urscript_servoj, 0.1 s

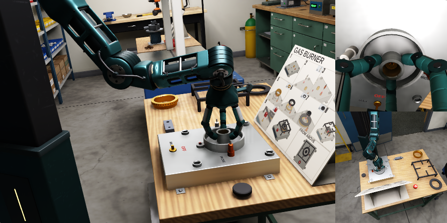R joints 82 28 72 41 -102 91, 215 -431 84, 0 0 -100, -96 -27 0, 39, tips 0 -27 152, 25 14 152, -25 14 152. Torso joints 813. Base. Camera -639 -680 523, 83 41 -37, 40 -91 -11
servoj([1.4255, 0.4882, 1.2601, 0.7147, -1.7879, 1.5945])
rq_move(187)
set_thumb([0.000, -0.027, 0.152])
set_index([0.025, 0.014, 0.152])
set_middle([-0.025, 0.014, 0.152])
set_torso([0.813])
set_base([0.000, 0.000, 0.0000])

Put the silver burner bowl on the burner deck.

servoj([1.4235, 0.4843, 1.3126, 0.7219, -1.8230, 1.6283])
rq_move(177)
set_thumb([0.000, -0.033, 0.152])
set_index([0.029, 0.016, 0.152])
set_middle([-0.029, 0.016, 0.152])
set_base([0.000, 0.000, -0.0001])
